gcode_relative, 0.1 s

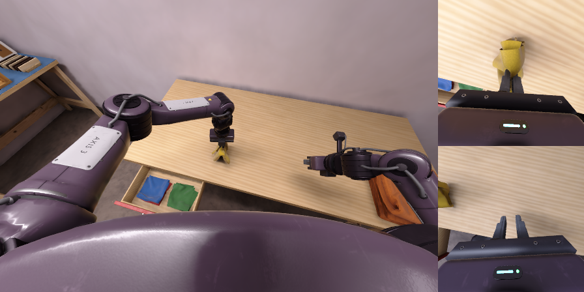R 382 -373 1034, 46 0 -89, 0 -100 0, 20. L 527 -17 929, 5 -1 -100, -3 -100 1, 4. Base. Head 0 58. Camera 124 -3 1576, 53 0 -85, 0 -100 0

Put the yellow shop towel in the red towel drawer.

T2 G91 G1 X-8.5 Y1.3 Z9.5 A0.0 B-0.2 C-1.1 S0.0
